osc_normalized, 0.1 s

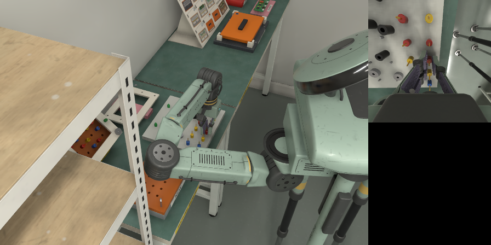R 453 -287 23, 0 0 -100, -94 33 0, 10. Base. Camera 451 755 1094, 6 -71 -71, -100 -8 0

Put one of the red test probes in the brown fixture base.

[0.000, 0.000, 0.082, 0.000, 0.000, 0.000, 1.00, 0.000, 0.000, 0.000]
